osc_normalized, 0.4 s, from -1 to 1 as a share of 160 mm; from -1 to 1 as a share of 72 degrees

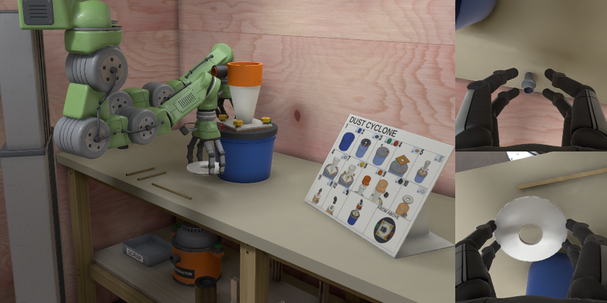R 396 72 92, -1 0 -100, -39 92 1, 104, tips 19 -60 147, 18 60 147, -18 59 147, -18 -60 147. L 563 457 158, 16 16 -97, -70 71 0, 40, tips 19 28 147, 18 -28 147, -18 -28 146, -18 28 146. Base. Camera 105 -1563 594, 21 94 -27, 98 -22 0

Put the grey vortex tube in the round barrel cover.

[0.000, 0.000, 0.000, 0.000, 0.000, 0.000, -0.42, 0.000, 0.000, 0.000, 0.000, 0.000, 0.000, 0.000, -0.006, -0.003, 0.000, 0.000, 0.000, 0.330, 0.287, -0.050, 0.000, -0.003, 0.149, 0.37, 0.000, 0.000, 0.000, 0.000, 0.000, 0.000, 0.000, 0.000, 0.000, 0.000, 0.000, 0.000, 0.000, 0.000, 0.000]
